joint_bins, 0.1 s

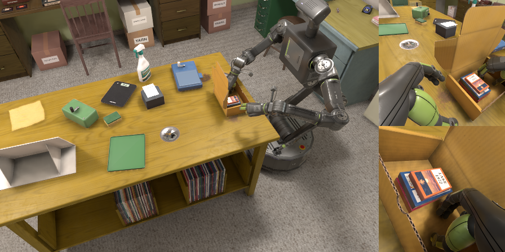R joints 35 19 -39 110 28 -88 18, 479 -53 777, 1 -3 -100, 86 51 0, 33, tips 15 22 124, 24 70 125, 7 71 125, -10 40 66, -22 39 60. L joints 53 69 -49 106 106 -51 21, 468 208 911, -18 -64 -75, -96 29 -2, 73, tips 15 -3 124, 24 -91 126, 7 -91 125, -10 -40 66, -22 -39 59. Torso joints 313. Base. Camera 1121 1221 2125, -18 -62 -76, -95 31 -3

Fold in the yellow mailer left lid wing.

128 128 128 128 128 129 128 91 128 128 128 128 128 128 128 128 128 128 128 128 128 128 128 128 128 128 128 127 128 129 194 128 128 128 128 128 128 128 128 128 128 128 128 128 128 128 128 128 128 128
